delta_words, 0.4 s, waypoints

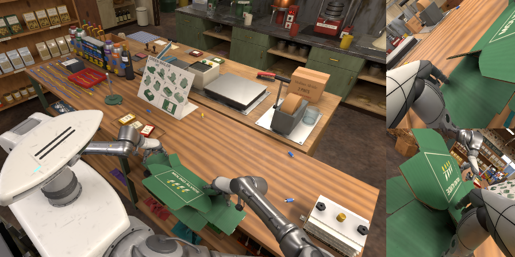R 107 910 588, -13 98 12, -80 -18 57, 78, tips 9 -11 133, 14 119 131, 7 47 81, -11 43 72. L -189 921 823, 1 100 2, -89 2 -45, 74, tips 9 12 132, 16 -108 135, 7 -47 80, -11 -43 71. Base. Camera 935, 0 65 76, 100 0 0

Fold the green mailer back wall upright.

R left 5 down 20 near 6 tipnear 3 ccw 2 tipright 3 close 21t501508502i517478507m500500500r500500500 L left 2 down 16 near 2 tipnear 1 ccw 1 close 15t501494502i501510502m500500501r500500500 B500500500
